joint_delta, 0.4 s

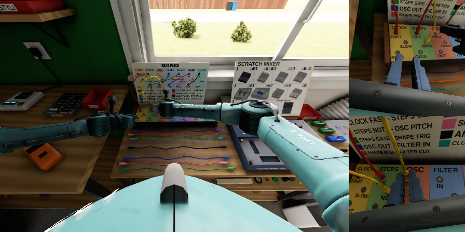R joints 72 5 -98 71 22 -53 80, 628 69 103, 77 21 -60, 26 -97 0, 10. L joints 69 61 -95 120 16 -48 75, 519 203 133, 77 -20 -60, -25 -97 0, 17. Torso joints 370. Base. Head 0 46. Camera 110 0 559, 70 0 -72, 0 -100 0

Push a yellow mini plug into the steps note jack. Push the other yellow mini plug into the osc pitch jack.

R498485501461507523487491 B500500500 E500500
